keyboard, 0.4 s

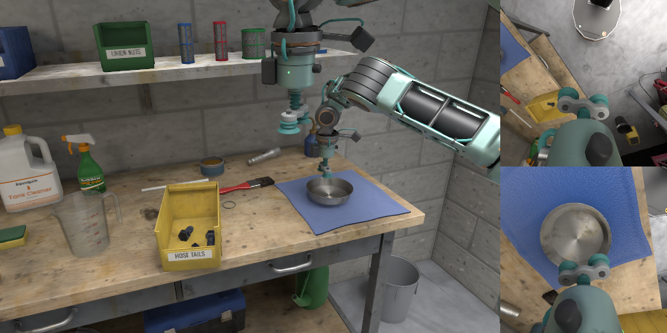R 219 489 994, 0 100 0, 12 0 -99, 40. L 61 167 503, 0 100 0, -47 0 -88, 40. Camera 1493, -1 42 91, 100 3 0

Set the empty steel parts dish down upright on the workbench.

R> d5 r23 s8
